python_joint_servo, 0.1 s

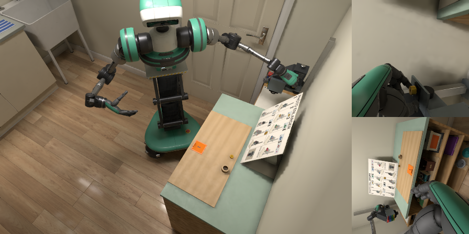R joints -10 37 30 114 115 -89 65, 347 -248 1103, -22 96 16, 71 27 -65, 96, tips 15 -12 123, 21 106 124, 4 106 125, -13 107 122, -28 104 102. L joints -31 55 44 89 23 -55 -2, 300 782 955, -25 60 -76, -91 -41 -3, 14, tips 15 -30 124, 13 -75 127, 6 -44 74, -10 -40 66, -22 -39 59. Torso joints 318. Base. Camera 1199 -112 2064, -59 8 -81, 19 98 -4
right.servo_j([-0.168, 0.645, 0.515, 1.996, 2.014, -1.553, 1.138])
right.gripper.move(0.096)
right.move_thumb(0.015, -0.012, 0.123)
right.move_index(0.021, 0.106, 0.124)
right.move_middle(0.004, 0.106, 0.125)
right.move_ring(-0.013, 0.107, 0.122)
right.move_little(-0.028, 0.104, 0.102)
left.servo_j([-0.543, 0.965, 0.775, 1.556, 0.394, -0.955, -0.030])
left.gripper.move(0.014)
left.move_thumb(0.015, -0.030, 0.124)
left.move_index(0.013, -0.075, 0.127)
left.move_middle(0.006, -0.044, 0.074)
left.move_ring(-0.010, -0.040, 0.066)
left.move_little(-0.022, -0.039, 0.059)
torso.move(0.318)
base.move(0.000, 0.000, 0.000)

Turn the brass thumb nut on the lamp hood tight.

right.servo_j([-0.169, 0.645, 0.521, 1.999, 2.017, -1.555, 1.140])
left.servo_j([-0.548, 0.974, 0.757, 1.591, 0.383, -0.986, 0.011])
left.gripper.move(0.009)
left.move_index(0.015, -0.061, 0.125)
torso.move(0.317)
